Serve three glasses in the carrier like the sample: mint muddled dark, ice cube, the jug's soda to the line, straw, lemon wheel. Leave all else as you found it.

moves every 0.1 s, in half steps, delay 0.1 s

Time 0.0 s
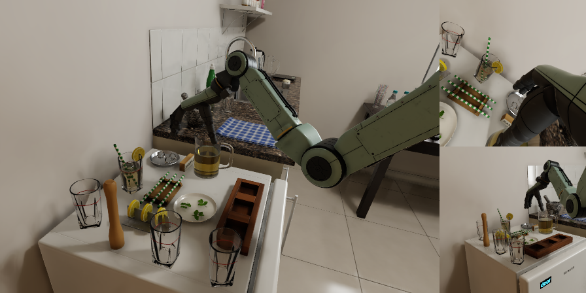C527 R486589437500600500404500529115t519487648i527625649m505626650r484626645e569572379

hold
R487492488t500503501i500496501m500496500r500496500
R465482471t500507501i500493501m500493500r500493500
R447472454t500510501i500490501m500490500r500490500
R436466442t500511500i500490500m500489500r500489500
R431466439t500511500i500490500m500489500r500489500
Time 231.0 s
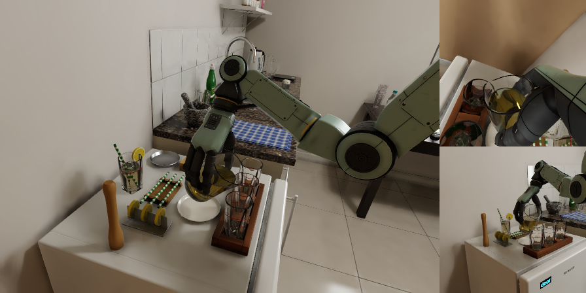C527 R506594390512599507443513418090t520505649i527615651m505612650r484611646e577555363

hold
hold
hold
hold
R500500500510500508500
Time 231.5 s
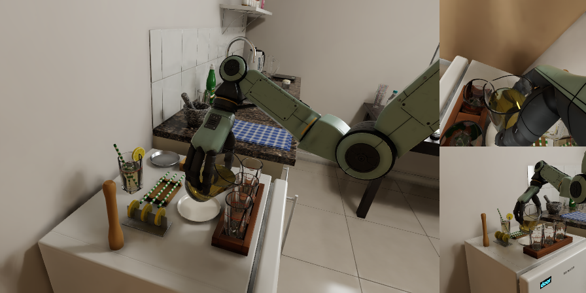C527 R506594390512599507443513418090t520505649i527615651m505612650r484611646e577555363

R502506500516500517500
R503498497518498518500
R505488495518500518500
R505484495517500521500
R505486497516500519500
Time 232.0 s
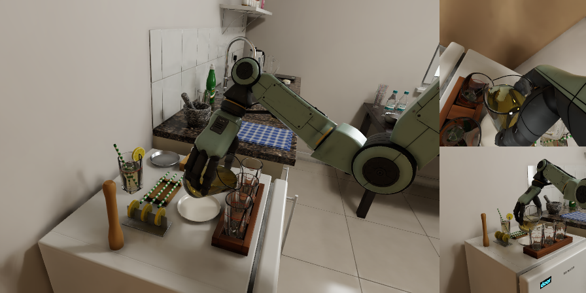C527 R506594390499598520442516420090t520505649i527615651m506612650r484611646e584558357

R503488497511500514500
R502492498506500507500
R502494498505500505500
hold
R503492497503498503500
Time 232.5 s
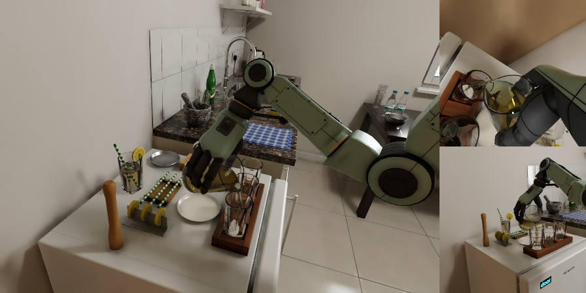C527 R506593390490596528440517422090t520505649i527615651m506612650r484611646e590560352

R503492497503498505500
R503494497505500505500
hold
R500492500503500505500
R502492500503500505500
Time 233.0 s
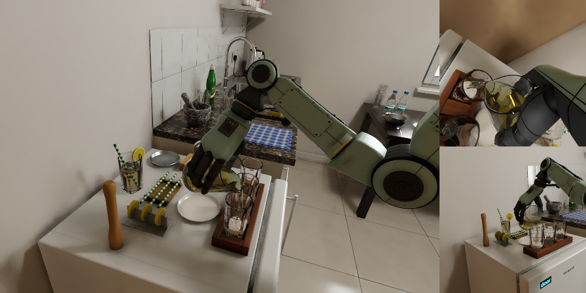C527 R506593390488595530440517422090t520505649i527615651m506612650r484611646e591561351

R503492497503500503500
R503492497503500503500
R502494498505500505500
R502494498
R502492498503500503500
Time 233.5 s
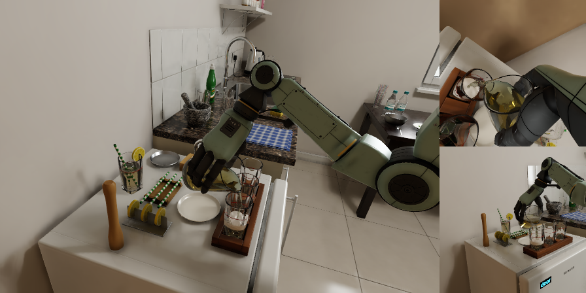C527 R506592390485594532440517422090t520505649i527615651m506612650r484611646e593561350

R502492498503500503500
R502494498503500503500
R502494498503500503500
R503494497503500505500
hold
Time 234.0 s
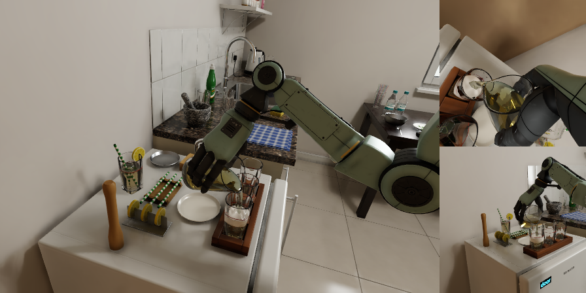C527 R506592390483593534439517422090t520505649i527615651m506612650r484611646e594562349

R502492498503500503500
R502492500503500503500
R502494500503500503500
R502494498502500502500
R498498500492500492500
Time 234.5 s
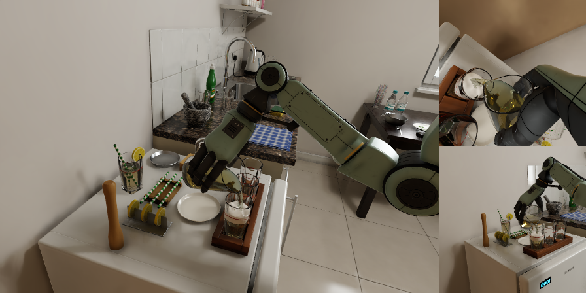C527 R506592390482592535439517423090t520505649i527615651m506612650r484611646e596562348

R495502505482500482500
R493504508481500480500i501490502m498486499
R495502505486500485500
R498496500494500493500
hold
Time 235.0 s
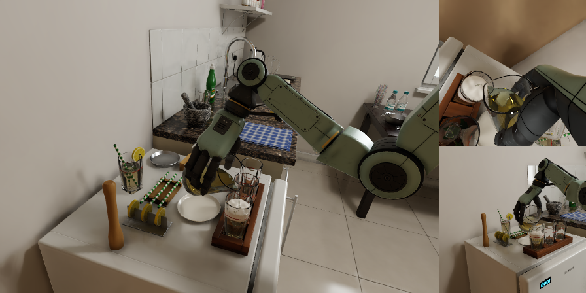C527 R505594391496597522442516420090t520505649i528616651m505612650r484611646e587559355

hold
hold
hold
hold
hold
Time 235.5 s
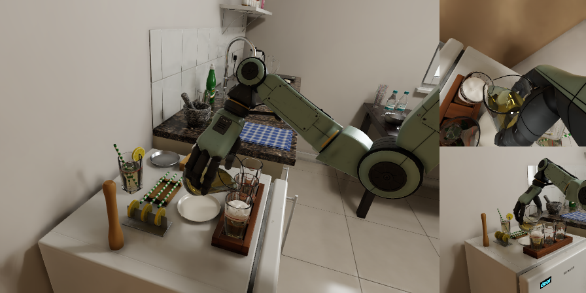C527 R505594390496597522442516420090t520505649i528616651m505612650r484611646e586559355

hold
hold
hold
hold
hold
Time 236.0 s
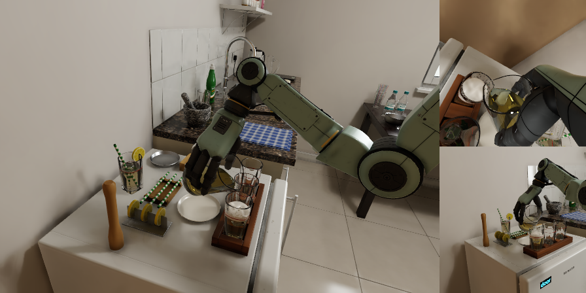C527 R505593390496597522442516420090t520505649i528616651m505612650r484611646e586559355

hold
hold
hold
hold
hold
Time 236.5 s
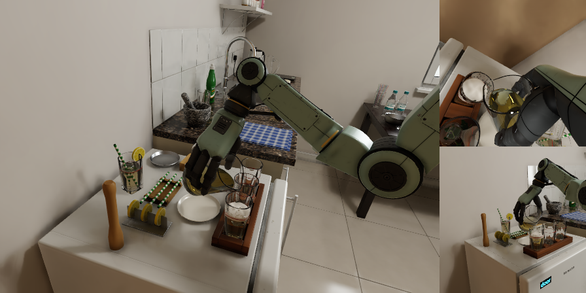C527 R505593390496597522442516420090t520505649i528616651m505612650r484611646e586559355

hold
hold
hold
hold
hold
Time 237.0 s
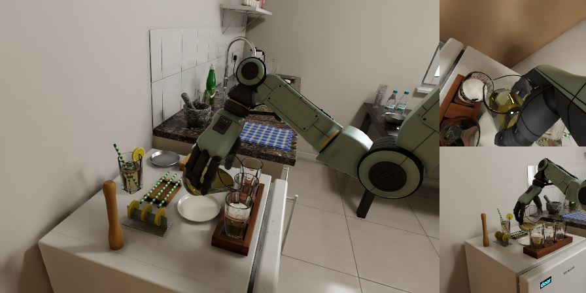C527 R505593390496597522442516420090t520505649i528616651m505612650r484611646e586559355

hold
hold
hold
hold
hold
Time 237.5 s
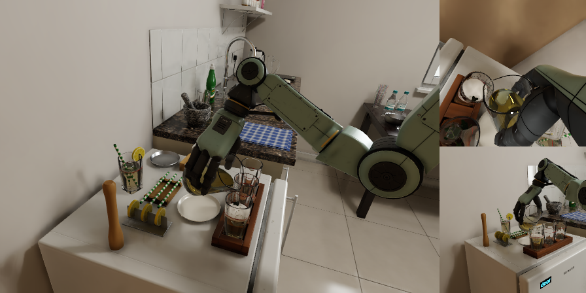C527 R505593390496597522442516420090t520505649i528616651m505612650r484611646e586559355

hold
hold
hold
hold
hold
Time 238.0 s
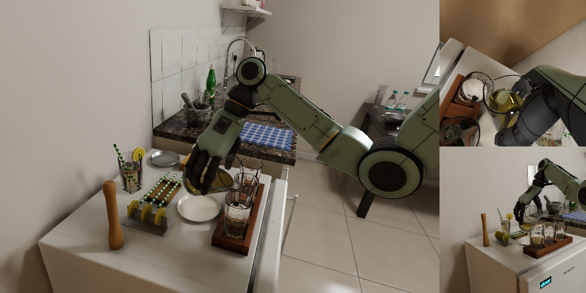C527 R505593390496597522442516420090t520505649i528616651m505612650r484611646e586559355

hold
hold
hold
hold
hold
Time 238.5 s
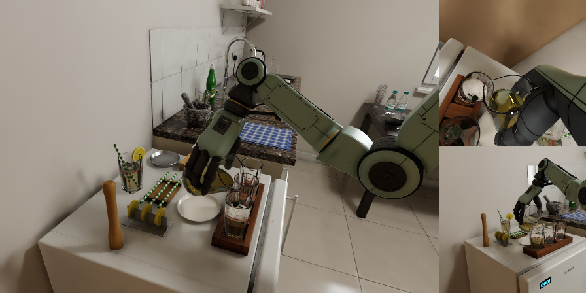C527 R505593390496597522442516420090t520505649i528616651m505612650r484611646e586559355

hold
hold
hold
hold
hold
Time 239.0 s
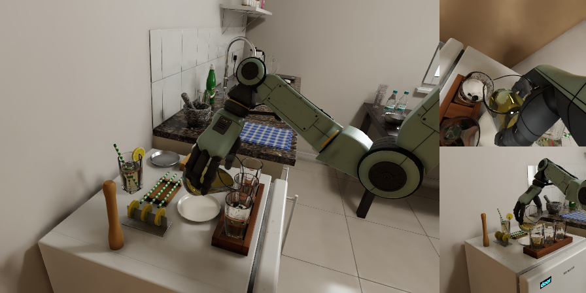C527 R505593390496597522442516420090t520505649i528616651m505612650r484611646e586559355

hold
hold
hold
hold
hold
